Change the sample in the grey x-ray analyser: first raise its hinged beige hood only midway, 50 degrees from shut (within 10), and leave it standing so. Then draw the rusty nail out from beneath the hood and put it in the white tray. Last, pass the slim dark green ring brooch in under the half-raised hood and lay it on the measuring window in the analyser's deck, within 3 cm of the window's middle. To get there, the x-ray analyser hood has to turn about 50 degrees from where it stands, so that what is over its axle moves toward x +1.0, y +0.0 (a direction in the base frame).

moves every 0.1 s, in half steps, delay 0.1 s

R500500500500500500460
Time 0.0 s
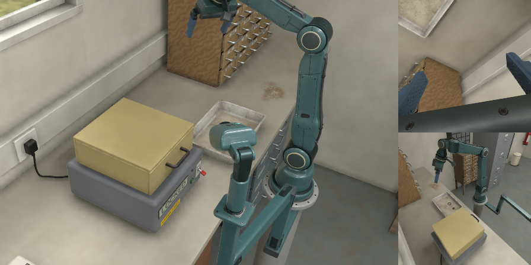C539 R515642549480594529411495455110

R499502497502492496460
R496504494505480493460
R491510492509464489460
R488512486512448483460
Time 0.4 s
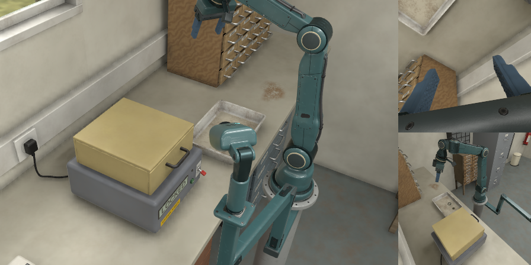C539 R514643548480594529415499447070

R486516481515430476460
R482520475519412471460
R478526469522400468476
R477526466522396468500
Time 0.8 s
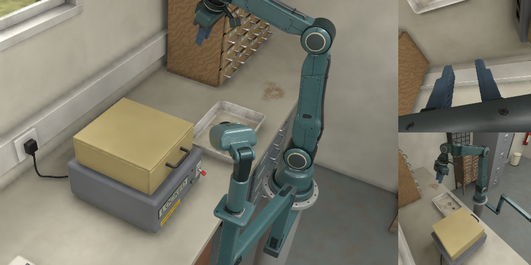C539 R511647544481593530456519412030

R476528464522394468500
R477528462522392468500
R479530458522392468500
R480530456522392470500
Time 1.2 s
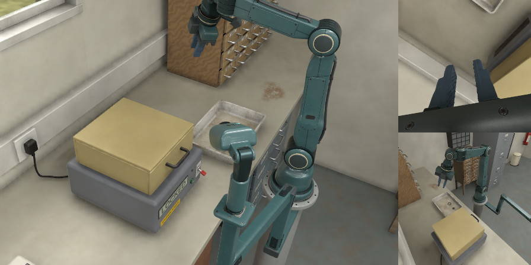C539 R506654535479593530543537417025

R478530454522392470500
R480532450523392471500
R482532446523390473500
R484532445522390475500
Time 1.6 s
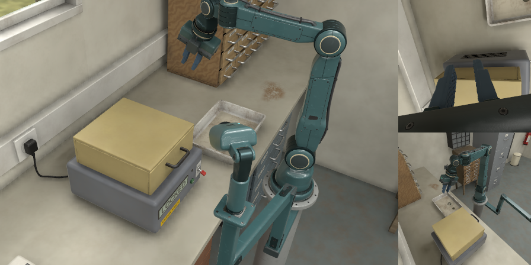C539 R502660526476593529590533470025

R488534442522390475500
R489538439523390477500
R493536436522390479500
R496538433522388479500
